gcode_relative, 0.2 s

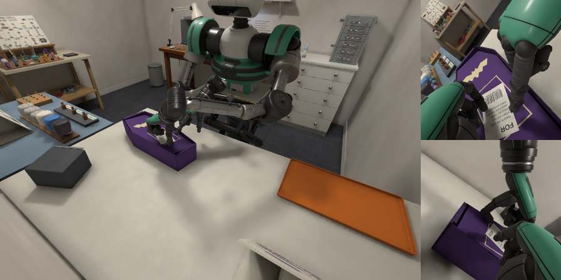R 458 29 853, 33 -6 -94, 93 -15 34, 72, tips 15 -12 123, 15 106 124, 6 44 74, -10 41 66, -21 39 59. L 560 3 857, 9 -7 -99, 29 96 -4, 29, tips 16 -17 107, 16 -77 108, 6 -44 74, -10 -40 66, -21 -39 60. Base. Camera 917 463 1272, -66 -47 -59, -59 80 3

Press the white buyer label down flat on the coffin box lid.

T1 G91 G1 X0.0 Y0.0 Z0.0 A0.0 B0.0 C0.0 S72.5
T2 G91 G1 X-0.7 Y0.4 Z-0.3 A-0.1 B-0.2 C-0.2 S28.4
